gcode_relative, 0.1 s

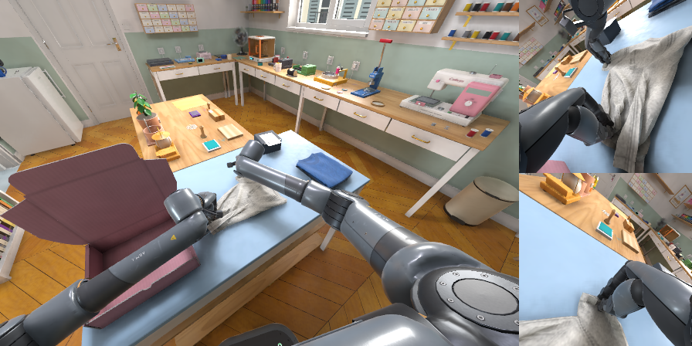R 734 -93 18, 2 1 -100, 99 10 2, 0, tips 15 38 125, 24 51 125, 6 51 125, -13 48 121. L 535 60 22, 0 2 -100, -96 29 1, 0, tips 16 -39 124, 24 -52 125, 6 -49 124, -13 -48 121. Base. Head -14 43. Camera 130 -20 579, 71 -18 -68, -25 -97 0

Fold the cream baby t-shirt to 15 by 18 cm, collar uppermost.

T1 G91 G1 X-0.3 Y0.0 Z2.1 A0.0 B0.0 C0.5 S0.0
T2 G91 G1 X1.4 Y0.2 Z4.6 A0.2 B-0.1 C0.5 S0.0
